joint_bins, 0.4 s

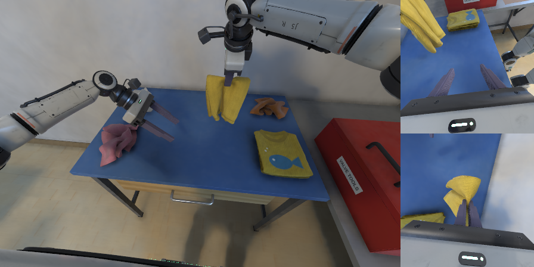R joints 102 7 -96 59 -97 77 -37, 668 -41 1023, 43 0 -90, 90 -1 43, 7. L joints 62 46 -65 77 114 -71 -71, 532 152 889, 0 -72 -70, -100 0 0, 80. Torso joints 350. Base. Head 6 49. Camera 148 8 1316, 66 7 -75, 10 -99 0

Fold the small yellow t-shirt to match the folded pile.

121 122 125 126 125 124 134 9 128 130 129 127 128 126 127 160 128 128 128 128 128 128
